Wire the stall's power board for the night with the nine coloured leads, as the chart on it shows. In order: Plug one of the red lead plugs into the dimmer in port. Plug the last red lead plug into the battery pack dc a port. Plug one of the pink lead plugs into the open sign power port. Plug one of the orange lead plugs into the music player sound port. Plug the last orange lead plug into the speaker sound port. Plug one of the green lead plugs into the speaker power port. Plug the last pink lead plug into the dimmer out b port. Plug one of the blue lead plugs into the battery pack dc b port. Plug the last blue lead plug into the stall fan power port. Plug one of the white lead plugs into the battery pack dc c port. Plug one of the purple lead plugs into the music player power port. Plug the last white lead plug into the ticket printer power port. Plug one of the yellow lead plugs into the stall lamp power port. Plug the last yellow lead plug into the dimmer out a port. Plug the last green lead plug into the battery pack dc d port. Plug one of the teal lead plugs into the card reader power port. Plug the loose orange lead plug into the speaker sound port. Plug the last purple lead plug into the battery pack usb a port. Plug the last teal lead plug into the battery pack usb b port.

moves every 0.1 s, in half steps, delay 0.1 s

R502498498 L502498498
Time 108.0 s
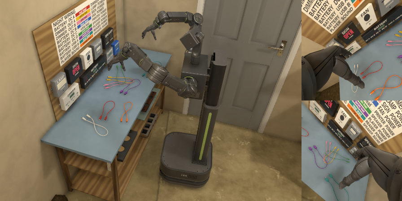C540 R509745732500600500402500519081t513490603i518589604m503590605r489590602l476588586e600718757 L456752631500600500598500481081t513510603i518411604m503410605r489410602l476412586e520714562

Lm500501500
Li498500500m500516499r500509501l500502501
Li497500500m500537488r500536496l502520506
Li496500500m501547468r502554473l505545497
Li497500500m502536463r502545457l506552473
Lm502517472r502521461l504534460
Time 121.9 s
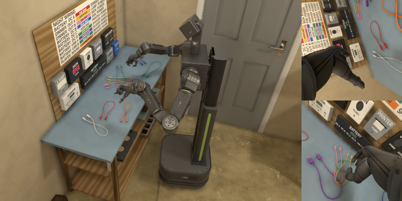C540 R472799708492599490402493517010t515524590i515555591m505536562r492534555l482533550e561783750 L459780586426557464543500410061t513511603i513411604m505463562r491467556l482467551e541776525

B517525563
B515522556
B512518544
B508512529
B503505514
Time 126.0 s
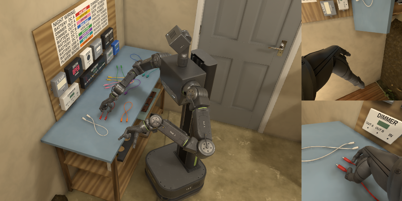C540 R434832610499593463400502507010t515524590i515556591m505536562r492534555l482533550e493787692 L480780494454557432583500444061t513511603i513411604m505463562r491467556l482467551e583776482

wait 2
R501508496500504500500
R500518490500508500500
R500532484498514502500
R501542479498518502500
R504544483500516502500
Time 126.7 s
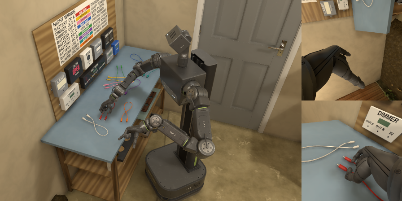C540 R433835608498593463401502510010t515524590i515556591m505536562r492534555l482533550e494790690 L480780494454557432583500444061t513511603i513411604m505463562r491467556l482467551e583776482

R506538488500510500500
R505528495
R504518499500502500500
R502510502
Rt500502500i500498500
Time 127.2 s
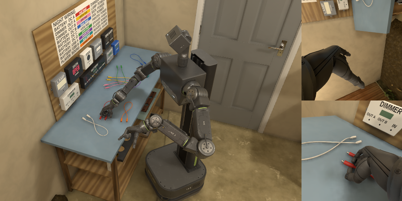C540 R434842606495593463402502517010t515524590i515556591m505536562r492534555l482533550e496796685 L480780494454557432583500444061t513511603i513411604m505463562r491467556l482467551e583776482

R498500500t500504500i500496500
R496500501i500496500
Rt500503500i500495500
Ri501495500
hold
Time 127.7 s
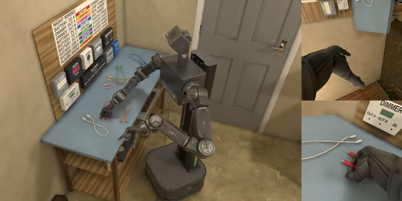C540 R433843606495593463402502518004t515527590i515551591m505536562r492534555l482533550e496796684 L480780494454557432583500444061t513511603i513411604m505463562r491467556l482467551e583776482

Rt500498500i500499500
Rt501508496i502491495m500500499r500500499l500500499
Rt502518489i503483488m500500497r500500497l500500498
Rt504524484i505479483l501500498
Rt503523485i504479484m500500497l501500498
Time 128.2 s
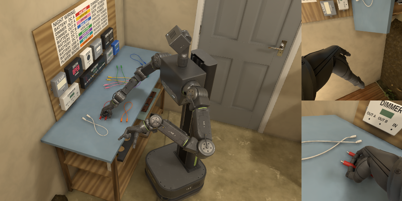C540 R433843606495593463402502518001t515528590i517547591m505536561r492534554l482533549e496796684 L480780494454557432583500444061t513511603i513411604m505463562r491467556l482467551e583776482

R500496502t503523485m500500497r500500498l501501498
R500490502i505479483r500500498
R501478504498500500500t503523484m500500497r500500498l500500498
R502462508494502499500r500500498l500500498
R500440516485504497500e491470533
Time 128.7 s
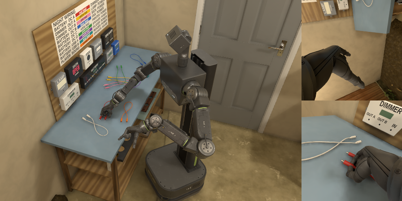C540 R433842606495593463402502518000t515529590i515548592m505537557r492534551l482534546e496796685 L480780494454557432583500444061t513511603i513411604m505463562r491467556l482467551e583776482

R496416528474506494500i505478482m500500498r500500498l500500498
R491398543462508488500
R486384555451514483500
R480382558443520476500m500501499r500501499l500501499
R478390556441526466500
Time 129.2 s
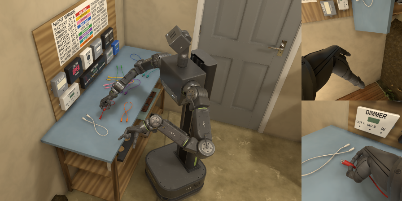C540 R432824612497584445403511522000t515529590i516547592m505537554r492533549l482534543e496785696 L480780494454557432583500444061t513511603i513411604m505463562r491467556l482467551e583777482

R474404547442532460500e502414553
R470422540445538455500
R470440529449546454500i505479482r500501499
R470458521454550451500
R473474514458554452500
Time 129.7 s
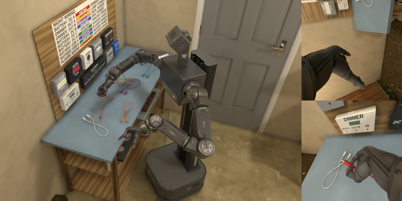C540 R426804621498554416418548533000t515530590i516547592m505538553r492534548l482535543e497769707 L480780494454557432583500444061t513511603i513411604m505463562r491467556l482467551e583777482

R474488510463558453500
R472500513463560455500
R467510518464562457500
R458522524462562457500
R446534533460562458500
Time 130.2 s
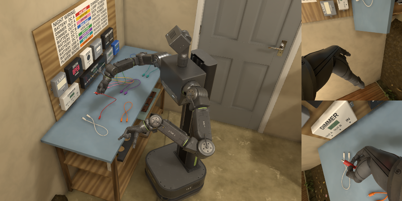C540 R419801624475532409457581540000t515530590i516547592m505538553r492535547l482535543e497776704 L480780494454557432583500444061t513511603i513411604m505463562r491467556l482467551e583777482

R435548539458558458500e496544464
R424558546458552460500
R420566547463544465500
R420570543472534469500
R428564537483524477500
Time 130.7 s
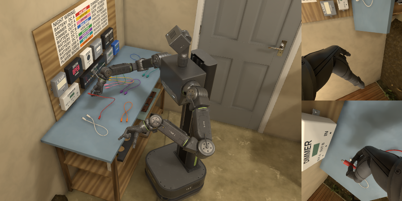C540 R404811633446517417497598521000t515530590i516547592m505538553r492535547l482535543e496786696 L480780494454557432583500444061t513511603i513411604m505463562r491467556l482467551e583776482

R441554530491514486500
R456540522498508492500
R471526515
R481514508
R491506506502502500500
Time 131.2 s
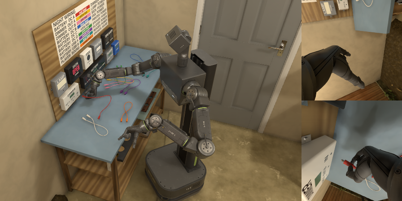C540 R391822639439516422511599512000t515530590i516547592m505538553r492535547l482535543e489789687 L480780494454557432583500444061t513511603i513411604m505463562r491467556l482467551e583776482

R498502502
hold
hold
R495496503
R489494507498500500500
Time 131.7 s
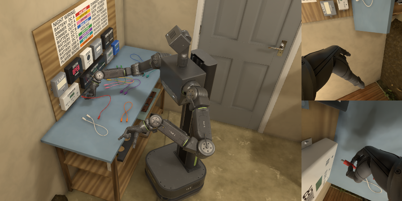C540 R390823640439517423511599513000t515530590i516547592m505538553r492535547l482535543e488789686 L480780494454557432583500444061t513511603i513411604m505463562r491467556l482467551e583776482

R483492508496500501500
R483494508495500503500
R481494506
R483496506
R485498506500500500500
